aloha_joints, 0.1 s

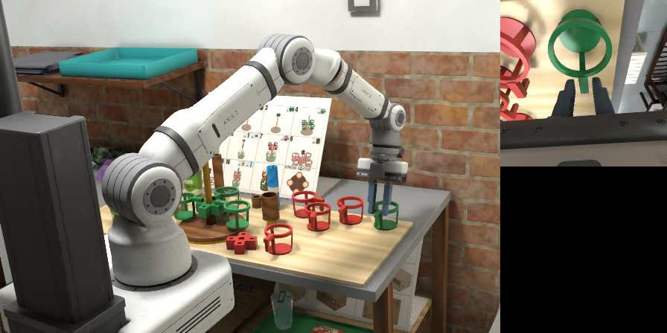R joints 17 59 68 -6 70 163, 642 -200 72, -31 -1 -95, 5 -100 0, 23. Torso joints 538. Camera -749 -794 714, 78 54 -32, 54 -84 -8
[0.294, 1.038, 1.186, -0.109, 1.221, 2.852, 0.21, 0.538]

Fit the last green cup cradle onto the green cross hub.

[0.294, 1.043, 1.184, -0.109, 1.218, 2.853, 0.07, 0.538]
